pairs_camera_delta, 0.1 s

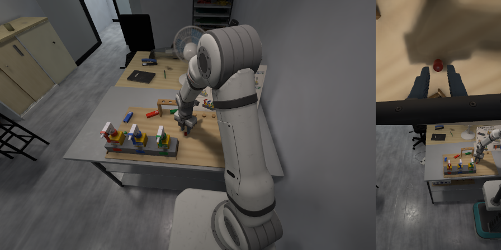R -12 29 812, 0 63 78, 82 44 -36, 28. Base. Camera 1489, 0 -62 -78

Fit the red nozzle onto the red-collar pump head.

position x=+0 y=+4 z=+4
